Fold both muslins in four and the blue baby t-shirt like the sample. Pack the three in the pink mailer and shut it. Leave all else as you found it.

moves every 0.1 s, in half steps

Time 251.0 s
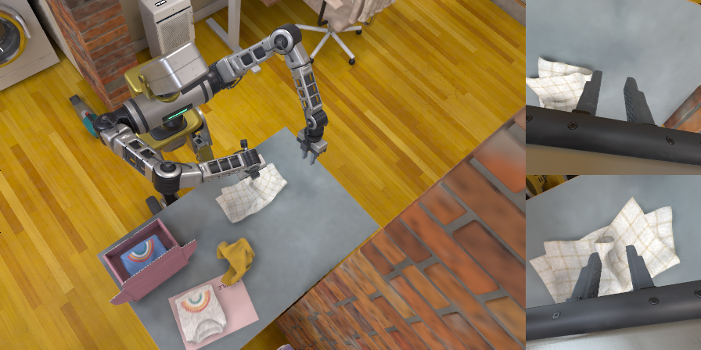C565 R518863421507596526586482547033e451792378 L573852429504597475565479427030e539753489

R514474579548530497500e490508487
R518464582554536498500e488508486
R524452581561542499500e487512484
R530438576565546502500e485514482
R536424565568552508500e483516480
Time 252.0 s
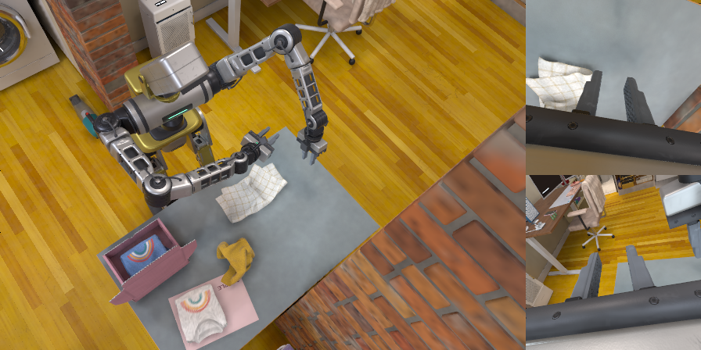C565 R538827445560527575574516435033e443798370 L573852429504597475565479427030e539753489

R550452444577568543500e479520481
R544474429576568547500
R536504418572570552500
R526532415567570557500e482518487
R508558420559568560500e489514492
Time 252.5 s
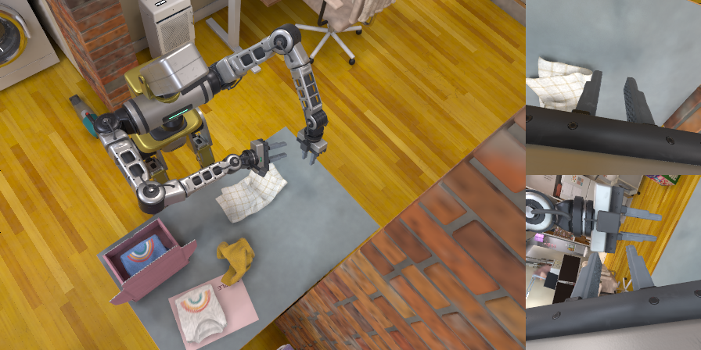C565 R547828425589524539503582443033e438803366 L573852429504597475565479427030e539754489

R491578427552564563500e493510495
R473588437544560564500e495508497 Le503494495
R454596448536556565500e498508498 Le502500498
R435596459530554564500e498504498 Le500502502
R421590471524550563500
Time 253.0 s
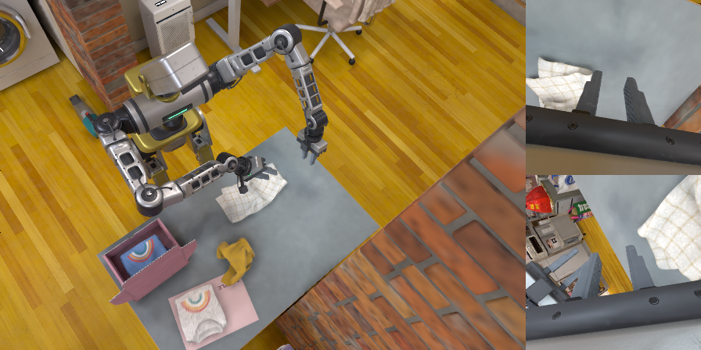C565 R535852410574567508434575493033e437806364 L573852429504597475565479427030e539753489

R412580481519544562500
R405568488517538560500e500504498
R402556492512534557500e500508498
R405544498508528553500e500502498
R411532501505522548500e502500500
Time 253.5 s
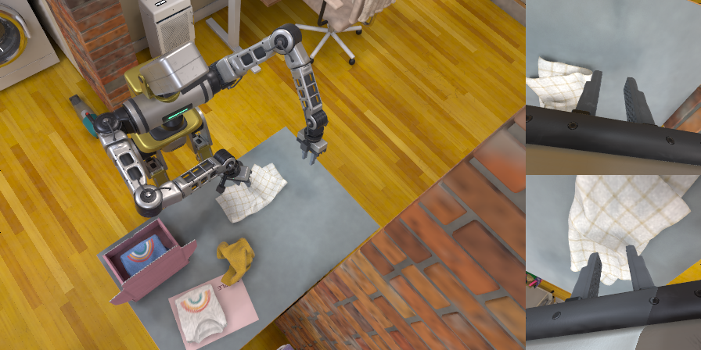C565 R510868408532595501409530527033e436806364 L573852429504597475565479427030e539753489

R419522502504518542500e500504500
R428514503501516536500
R440508503500512530500
R454504503500508524500
R468502501501506518500
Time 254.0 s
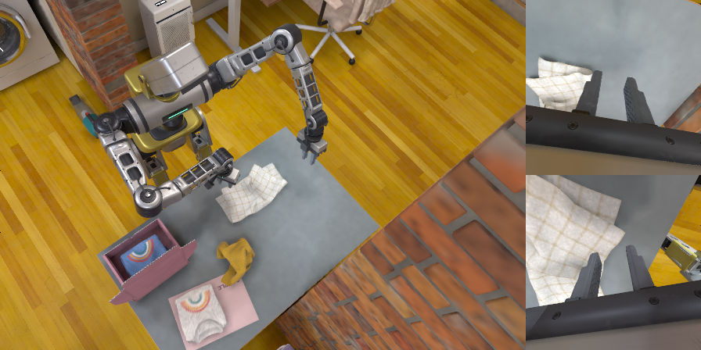C565 R493871409503600500408503538033e436807364 L573852429504597475565479427030e539753489

R482500501499504510500
R492500499
hold
hold
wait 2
L502498500498500500500
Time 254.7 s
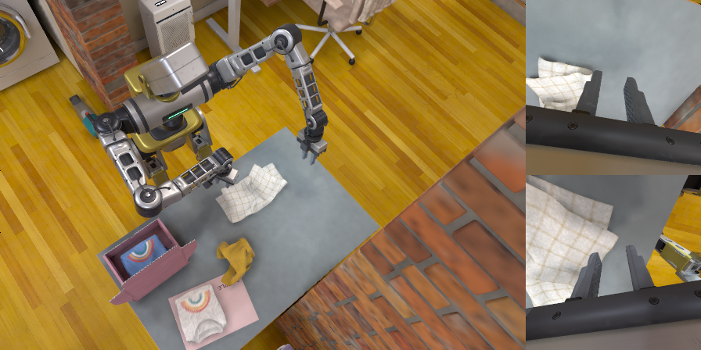C565 R491871409500600500408500540033e436806364 L573852429504597475565479427030e539753489

L504492497494498499500
L505486495488496500500
L507480493480496501500e498500531
L511474492474494500500e496500539
L513468492469492498500e497502551
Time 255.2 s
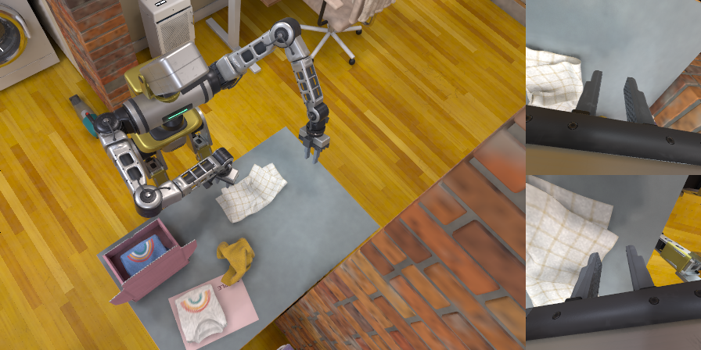C565 R491871409500600500408500540033e436807364 L575847428505591459568467435030e539753496

L517462491465490497500e499508559
L521456493461488496500e498512565
L525454494457484494500e496518571
L528452498456482492500e497526573
L531454504456478492500e497536575
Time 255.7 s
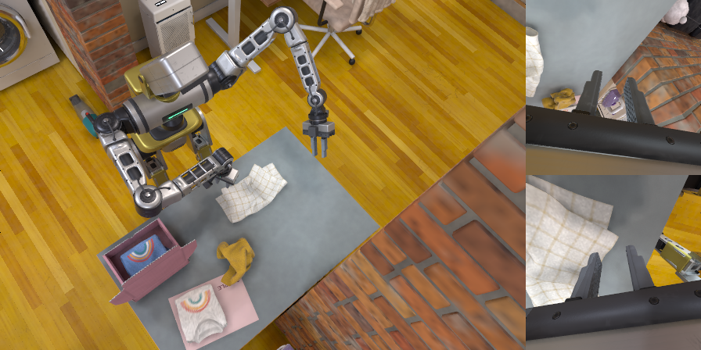C565 R491871409500600500408500540033e436806364 L582834426518568429573443463030e538757514

L531456507458476492500e499544575
L530464510463474493500e502552570
L526478514467470497500
L525496517474468500500e507572560
L521520519484468502500e513580547
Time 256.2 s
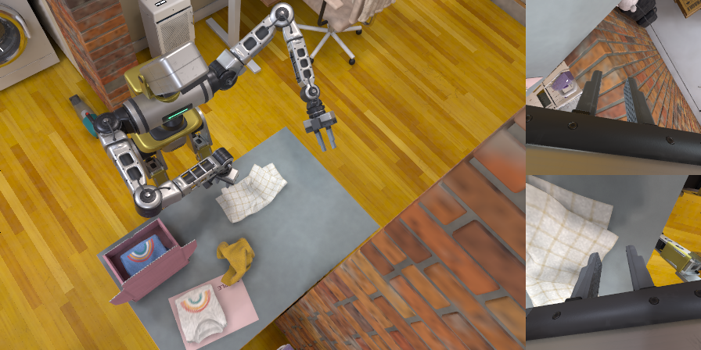C565 R491871409500600500408500540033e436806364 L589829430541544420576435503030e539772532

L515550522497470505500e517586536
L500574516507474509500e523592519
L476592504520482515500e527594506
L448600492531494518500e531590489
L422598481537506519500e533580477
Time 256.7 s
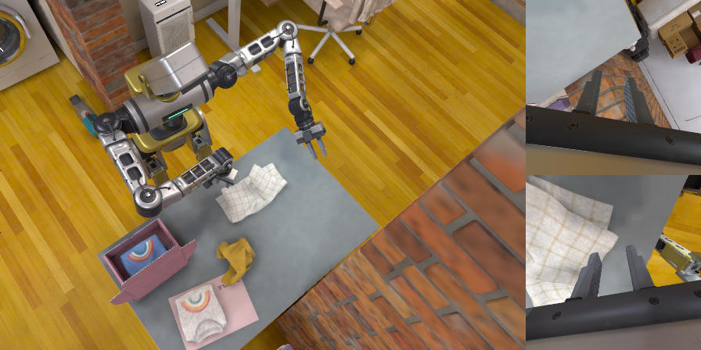C565 R491871409500600500408501540033e436806364 L582851431546561435582443505030e545797536

L399592477543520520500e533572461
L383580477547532519500e534566455
L376564482547542515500e533554447
L376550492546550511500e530540441
L381536501544556510500e527526437
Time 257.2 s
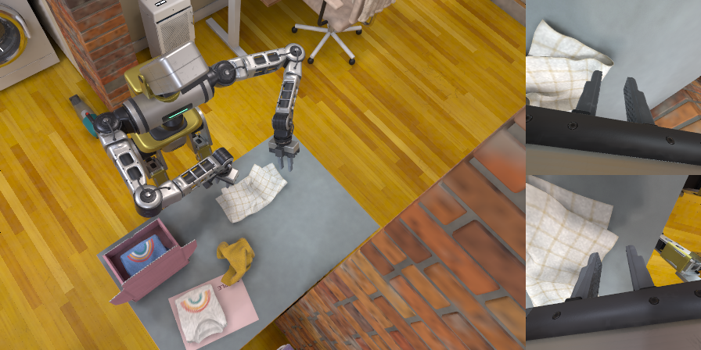C565 R491871409500600500408500540033e436806364 L550869427516589457580463453030e554813523

L391524512544558508500e525516436
L406512520541558504500e521512438
L421506528536554501500e516506441
L438502531532550499500e513500450
L452498529528544500500e512492456
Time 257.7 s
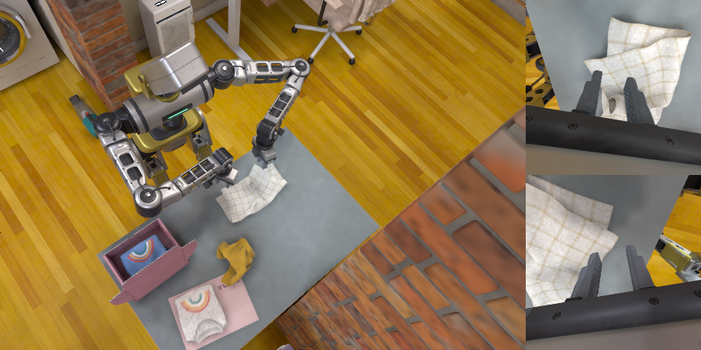C565 R491871409500600500408500540033e436806364 L528872434500599487545489411030e559815507

L463496526522536499500
L475494522518528497500
L484496516514520498500
L493498509508510501500
hold
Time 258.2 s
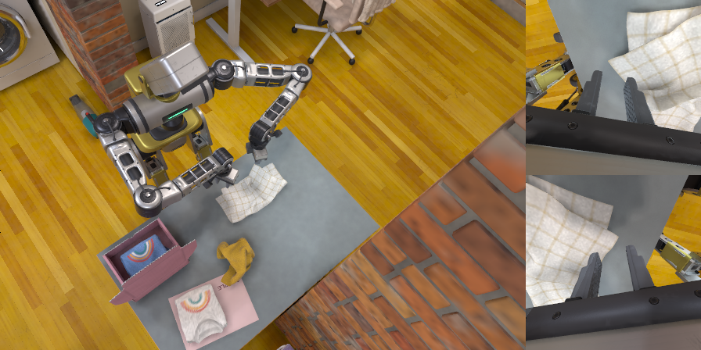C565 R491871409500600500408500540033e436806364 L523871438500600500526500404030e560815500

L500500500500500500500
hold
hold
R500526500 L500526500498500500500
R500552500500500498500 L500552500496500499503
R500562502497500496500 L500562500496500499500e499512506
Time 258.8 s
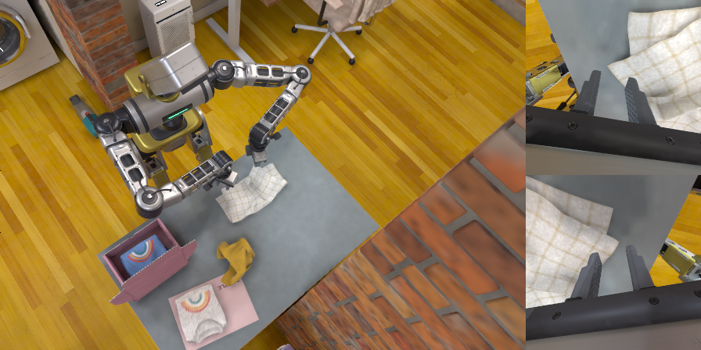C565 R491878409501600499408501540033e436810364 L523878438501600498526498404033e560817501

R500556500497500494500 L500556500496500499500e499512506
R500540500 L500540500
R500524500 L500524500
R502516500 L500516500
R500514500500500500494 L500514500500500500495
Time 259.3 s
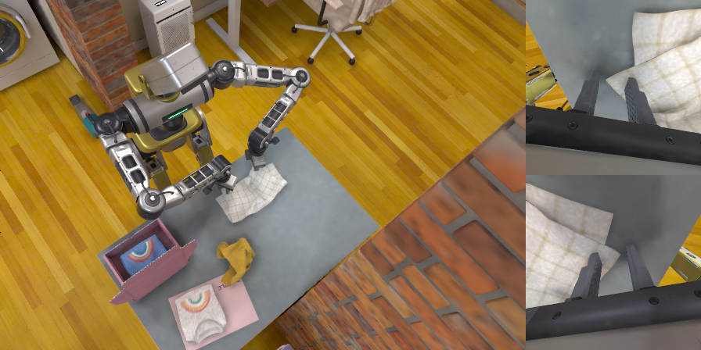C565 R491886409503600498408504540032e436815364 L523887438501600497526497404033e559820501

R500508500
R500506500500500502495 L502506498500500500489
R500506500
R500506498500500502493 L500504500500500502494
R502506498 L502504498
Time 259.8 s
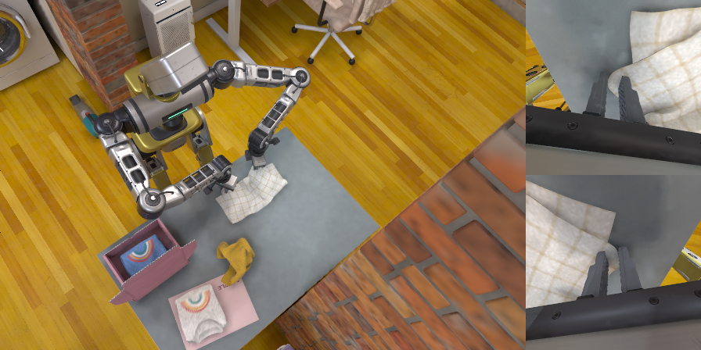C565 R492886409504600498408504539016e436815365 L523887438501600496526496404016e559820501

R500506498502500502495 L502506500502500500494
R502506498
R500506498500500500497 L500506500502500500497
R502506498 L502506498
R500506500500500502495 L502506498502500502495
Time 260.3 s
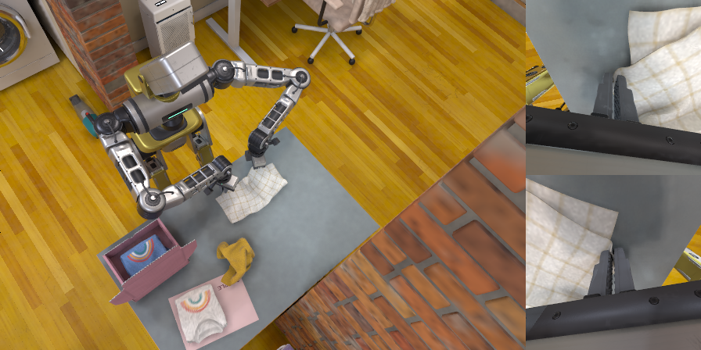C565 R492886409504600498408505539002e436815365 L523887437501600496526496403002e559820500

hold
R502506498 L502506498
hold
hold
R501490490508508497500 L513488494497492507500
R501472480513516492500 L525470492494486513500
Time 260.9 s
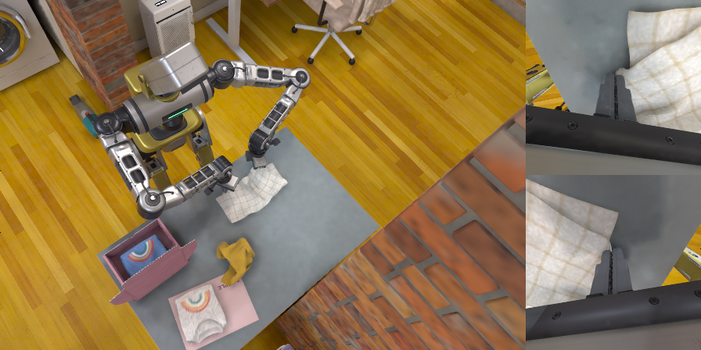C565 R493886408504600500409504541002e435815364 L524886437499600496528497404002e559819501

R502460473513520492500 L533458491494486515500
R504456473513520492500 L535456489494486515500
R505456469513520492500 L539458488494486513500
R507456465513518492500 L540458486494486513500
R509456462513518492500 L544456481494488513500
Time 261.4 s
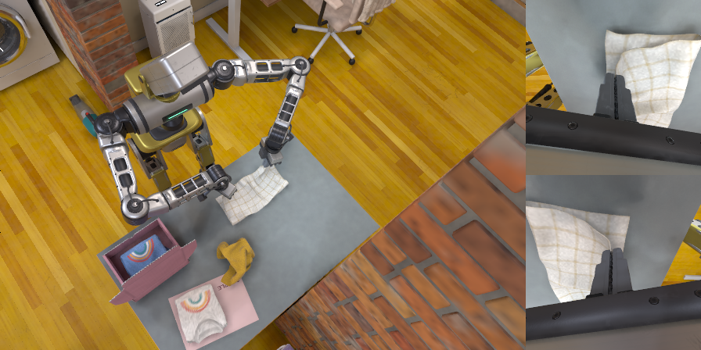C565 R494874400513598511419505558002e424812358 L534874434487599489541496409002e559814509

R510458460511518492500 L547456479496488513500
R514460457511518492500 L547458475496486513500
R518462457511518492500 L544462471496486513500
R524464456511516494500 L541464466496488513500
R527466453511514494500e491490497 L541466462496490511500
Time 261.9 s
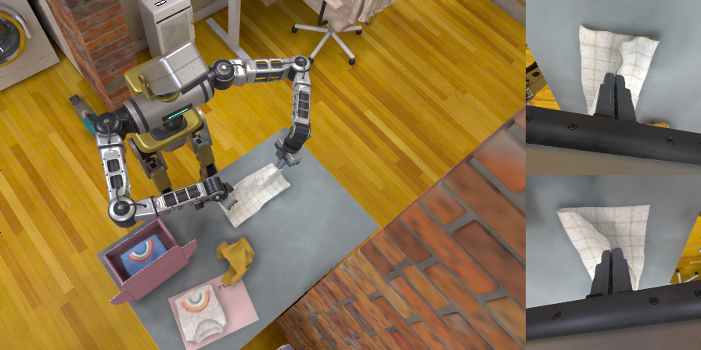C565 R498863388522596518429503571002e417811355 L546863426476596483552498415002e559812507

R529468451509514495500e498486498 L542468459495490509500
R531470451507514493500 L542470457495490509500e507496465
R533476453509514495500 L540478458495490509500e506496461
R532484455509512495500 L538484456495492509500e505494463
R528496457 L533496461499494506500e504504457
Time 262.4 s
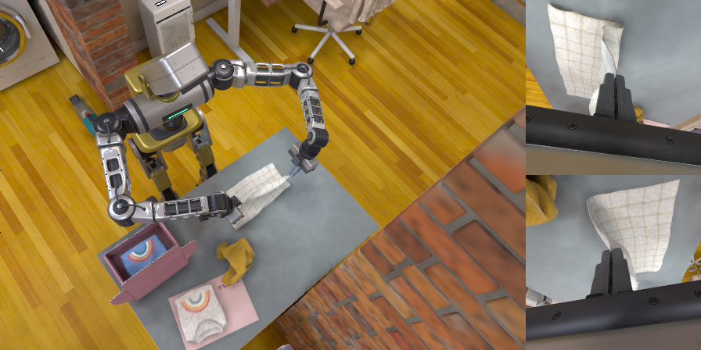C565 R506856375530592524439500579002e418809356 L557856415469592477559500419002e561811498

R529500461500504498500 L531500463e502502459
R529504463 L529506463
R527510464 L529508465
R525516466 L526516468
R522520470 L522520470
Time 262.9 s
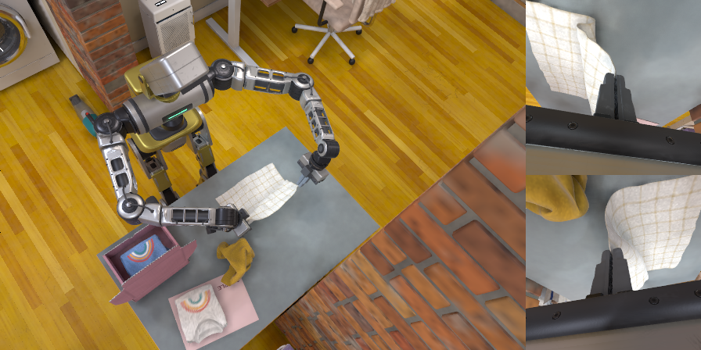C565 R514858365531592524440500580002e425810358 L565858405468592477560501420002e561812486

R512514482 L513514482
hold
hold
hold
hold
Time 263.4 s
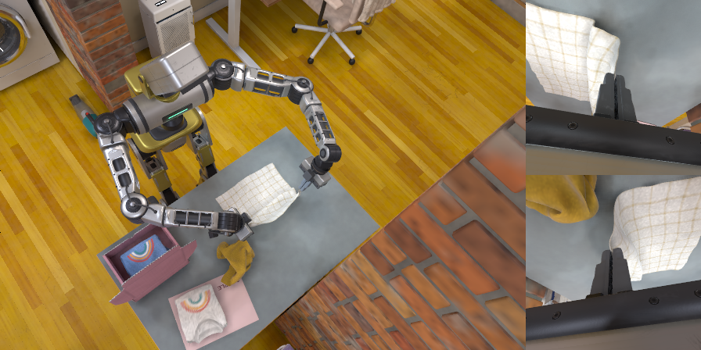C565 R515859363531592523440500580002e426811359 L567859402469592477560500420002e560813483

hold
hold
hold
hold
hold
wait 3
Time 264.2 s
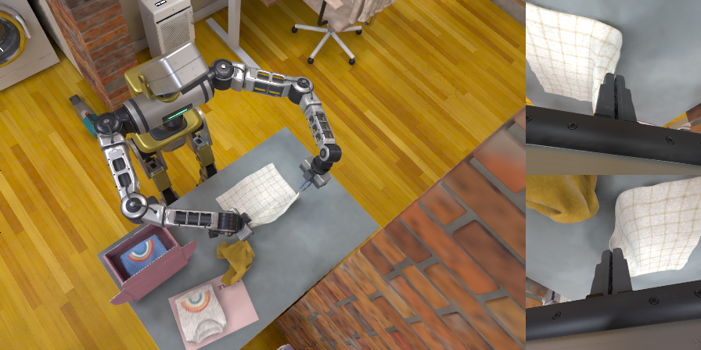C565 R515859363531592523440500580002e426811359 L567859402469592477560500420002e560813483

R493488497 L505488505
R487476494 L510476513
R485472496 L506474515
R486478504500498500500 L500478514498500498500
R484480515491494495500 L491480520493504493500
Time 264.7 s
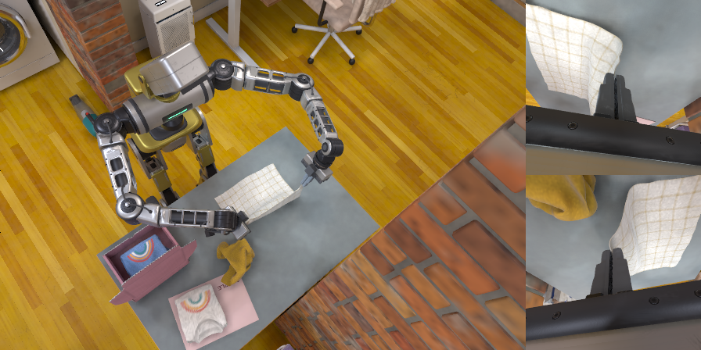C565 R512854363531592523439501579002e424809358 L568854406470592476560499420002e561811486

R479482525484492490500 L482482527486510486500
R473486534480490489500 L475486536484512484500
R471492537480488489500 L471492539484512484500
R473502534480488489500 L473504534484512484500
R476514530480488489500 L476514530484512484500
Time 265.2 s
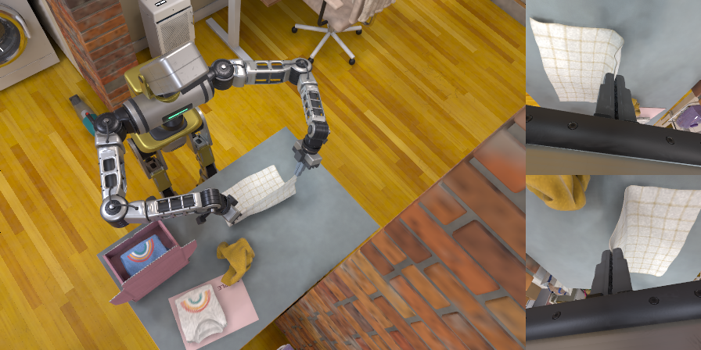C565 R505852372540591509433523570002e413807354 L561852415480591464549477416002e560811504

R480526527480488489500e473500494 L480526527484512484500e491500534
R480534527480488489500 L482534527484512484500e484496557
R479538525480488489500 L480538529484512484500
R480538527480488489500 L480538527484512484500
R480538527480488489500 L480538527484512484500
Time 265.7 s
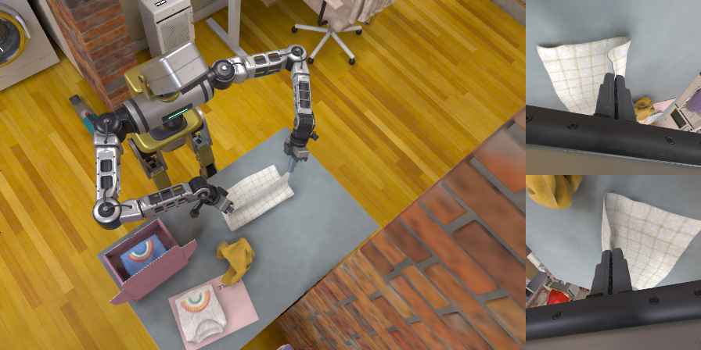C565 R499862379549587497429542556002e406809353 L555862422489587452535458416002e556810519

R480536527480488489500 L480534527484512484500
R480534527480488489500 L478532528484512484500
R480534527480488489500 L478534526484512484500
R480536527480488489500 L480536527484512484500
R480536527480488489500 L480536527484512484500
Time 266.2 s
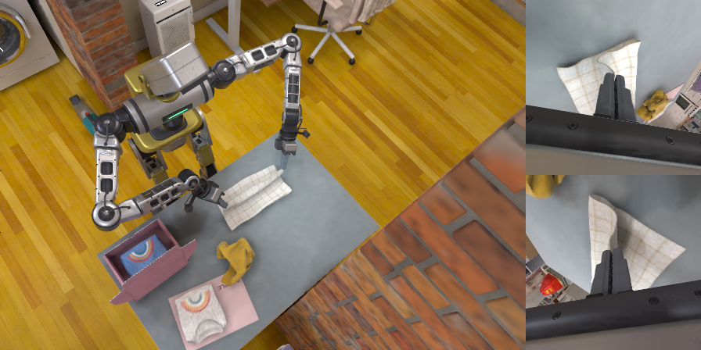C565 R494871387559580488429559539002e403816353 L550871430496580440518441421002e550807531

R478536530480488489500 L478536528483512482500
R478538530480488487500 L478538528483512482500
R480538527480488487500 L480536527484510484500
R481534525480490489500 L479532525486510486500
R485526522487494494500 L481526521491508491500
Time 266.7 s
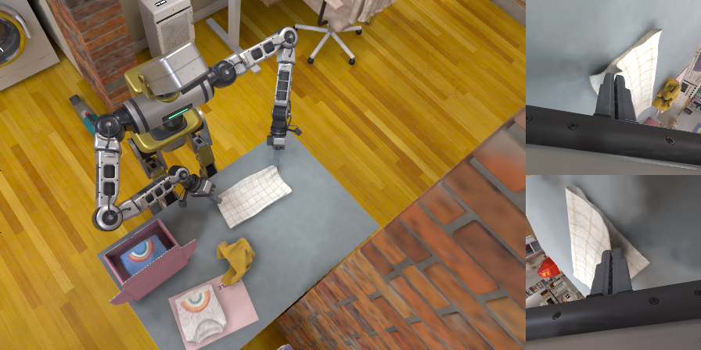C565 R488881394569570481433571520002e400827355 L544881437500570429501429430002e545804537

R487518520 L485520518
R488514516 L486516516
R490510514 L490510512
R495506507 L495504507
L498502502
